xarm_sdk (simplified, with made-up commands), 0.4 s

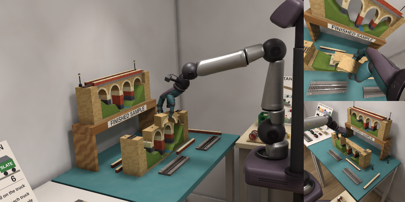R 509 113 223, 8 19 -98, 92 -39 0, 45, tips 15 16 124, 23 76 125, 6 76 125, -10 42 56, -22 42 51. Camera -161 1477 643, 46 -86 -23, -88 -46 -6
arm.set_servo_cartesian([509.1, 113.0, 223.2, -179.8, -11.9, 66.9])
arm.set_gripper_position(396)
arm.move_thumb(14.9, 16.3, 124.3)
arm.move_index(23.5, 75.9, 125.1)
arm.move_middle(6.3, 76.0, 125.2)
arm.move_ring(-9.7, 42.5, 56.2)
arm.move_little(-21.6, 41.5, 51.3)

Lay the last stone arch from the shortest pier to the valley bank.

arm.set_servo_cartesian([561.9, 193.6, 241.5, -180.0, -12.3, 83.9])
arm.set_gripper_position(264)
arm.move_thumb(16.2, 37.0, 120.3)
arm.move_index(22.5, 65.3, 123.2)
arm.move_middle(6.0, 65.1, 122.2)
arm.move_ring(-9.8, 42.7, 56.0)
arm.move_little(-21.3, 41.5, 51.2)
